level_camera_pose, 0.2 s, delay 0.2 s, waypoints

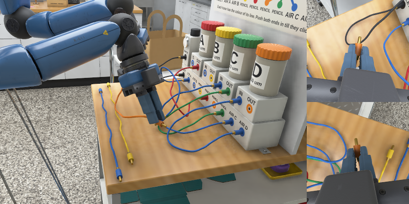R 21 317 540, 40 85 -35, -70 4 -71, 11. L -34 280 875, 24 85 47, 94 -8 -34, 11. Base. Camera 415, 2 46 89, 100 -5 0
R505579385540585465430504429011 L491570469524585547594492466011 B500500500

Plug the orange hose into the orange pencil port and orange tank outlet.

R509571386548585477448506415000 L505568454540585534579488440000 B501500500
